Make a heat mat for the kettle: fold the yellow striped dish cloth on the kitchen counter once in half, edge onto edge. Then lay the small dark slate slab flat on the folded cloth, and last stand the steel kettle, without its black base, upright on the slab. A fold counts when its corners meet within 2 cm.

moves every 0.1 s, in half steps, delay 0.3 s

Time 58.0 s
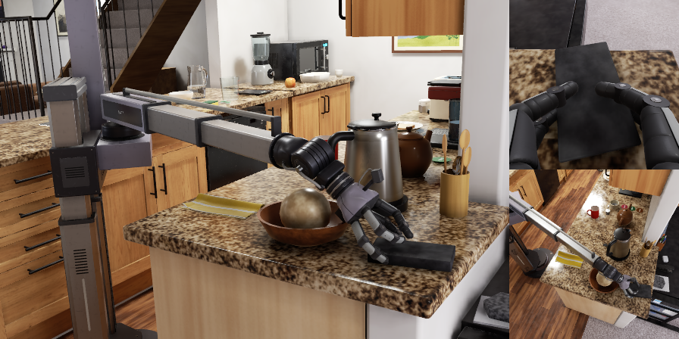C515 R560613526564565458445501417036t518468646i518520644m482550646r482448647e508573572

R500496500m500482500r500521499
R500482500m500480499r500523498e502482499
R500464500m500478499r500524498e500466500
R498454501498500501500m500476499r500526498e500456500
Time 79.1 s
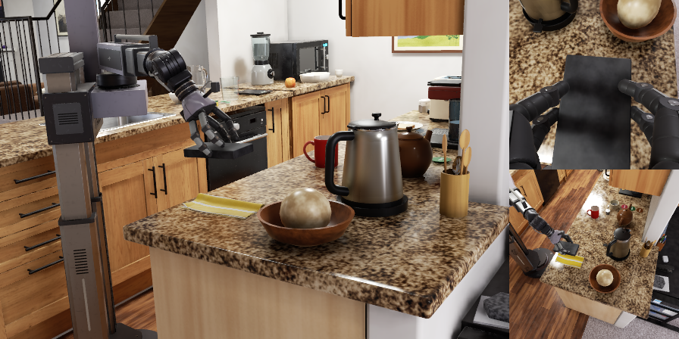C515 R470576617553580472453500411056t518464647i518536646m482550647r482450647e427527657

hold
hold
hold
hold
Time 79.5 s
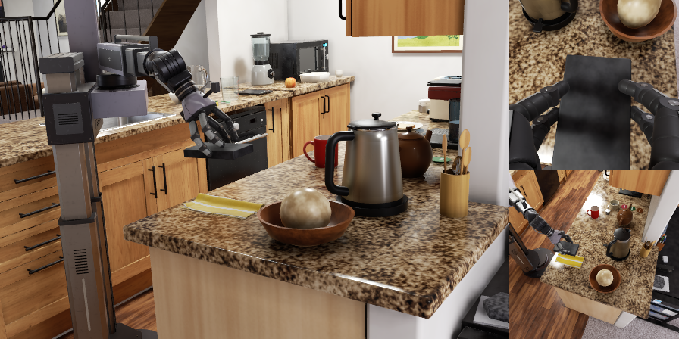C515 R470576617553580472453500411056t518464647i518536646m482550647r482450647e427527657

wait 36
R498508501e502508499
R498522501e502520499
R498536501e502536499
R499548502e504542499
R499558502e507544496
R499558502e505546496
R498556501e503544497
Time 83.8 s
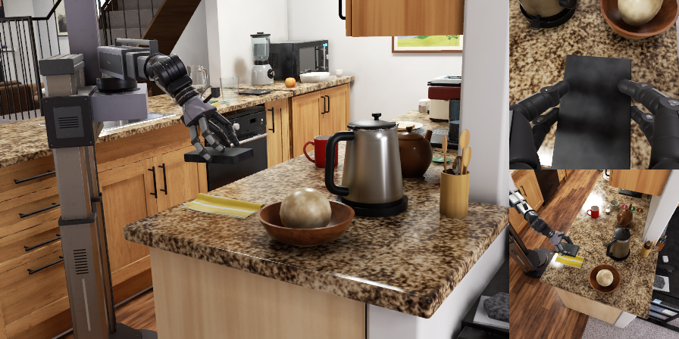C515 R470581617553580472453500412056t518464647i518536646m482550647r482450647e427531657

R498554501e504544499
R498552501e502544499
R499552502e502544499
R499552502e500544500
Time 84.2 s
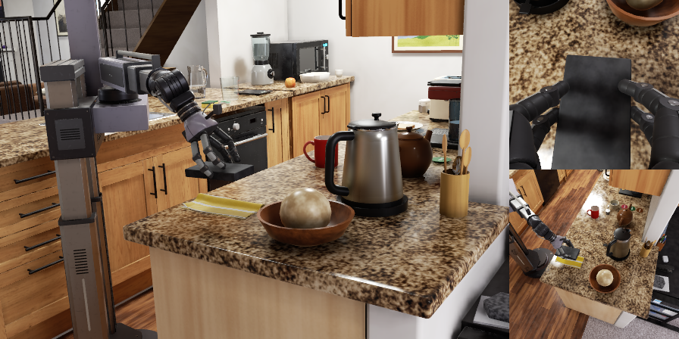C515 R470591617552581473453500412056t518464647i518536646m482550647r482450647e428541657

R499552502e502544499
R498556501e503546497
R498550501e502544499
R498542501e497544503
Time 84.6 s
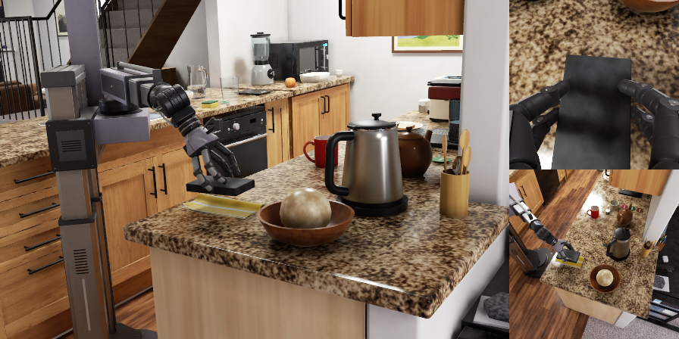C515 R470601617552581473453500412056t518464647i518536646m482550647r482450647e428551657

R499528502e497532503
hold
R498500501
hold
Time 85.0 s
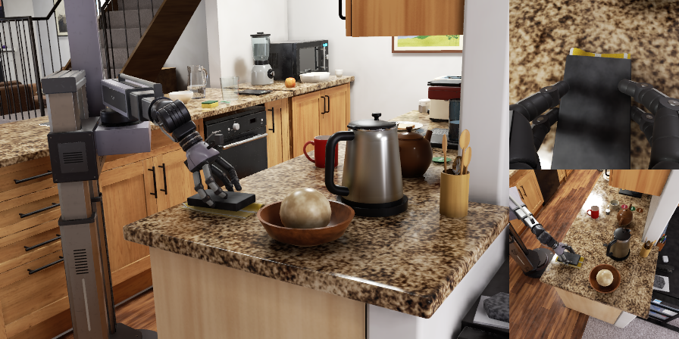C515 R470611617553580472453500411056t518464647i518536646m482550647r482450647e427561657

hold
hold
hold
hold
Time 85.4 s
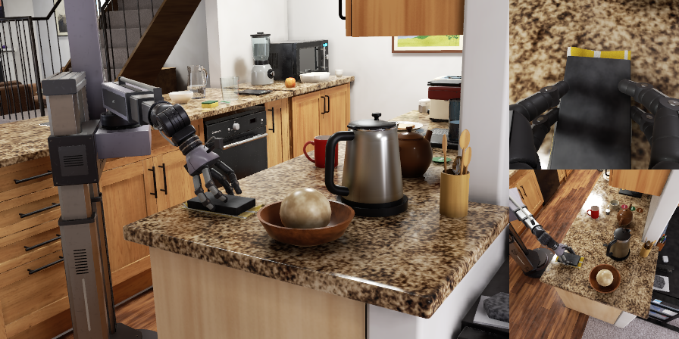C515 R470612617553580472453500412056t518464647i518536646m482550647r482450647e427563657

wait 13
Rt500494500i500506501m500453490r500546490
Rt500488500i500512500m500458492r500542492
Rt500484500i500516500m500463495r500537495
Rt500483500i500517500m500468498r500531498
Rt500487500i500514500m500471499r500528499
Rm500473500r500527500
Rm500475500r500525500
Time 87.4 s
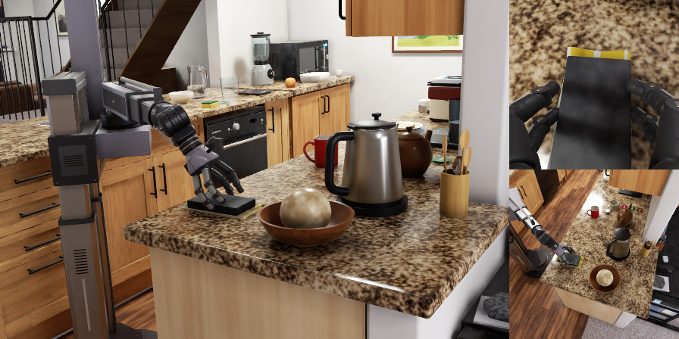C515 R470612617553580472453500412083t518450647i518549647m482550647r482450647e427563657

Rm500477500r500523500
Rm500478500r500522500
Rm500480500r500520500
Rm500482500r500518500
Rm500484500r500516500
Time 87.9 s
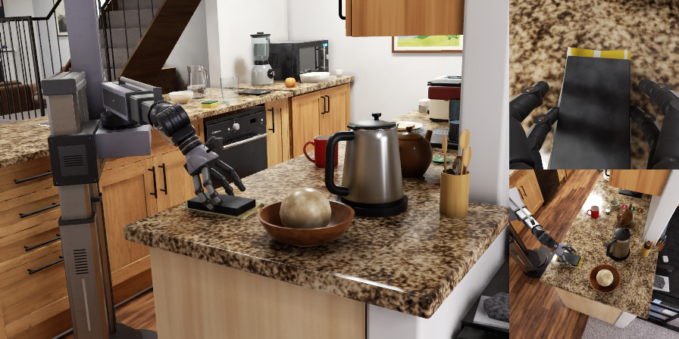C515 R470612617553580472453500411104t518440647i518560647m482550648r482449649e427563657

Rm500486500r500514500
Rm500488500r500512499
R502500499500500500500m500489500r500511499
Rm500491500r500509499
R500500500m500493500r500507500
Rm500494500r500505500
Rm500496500r500504500
Rm500498500r500502500
Rm500499500r500501500
Rm500501499r500499500
Rm500502499r500498500
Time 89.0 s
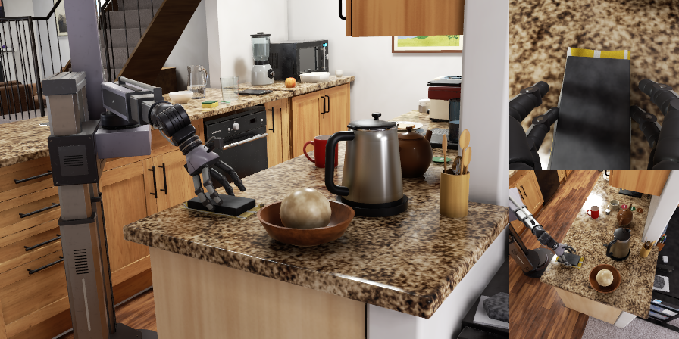C515 R470612617553580472453500411104t518440647i518560647m482552648r482448648e427563657

Rm500503499r500497500
Rm500506499r500495499
Rm500506500r500494499
hold
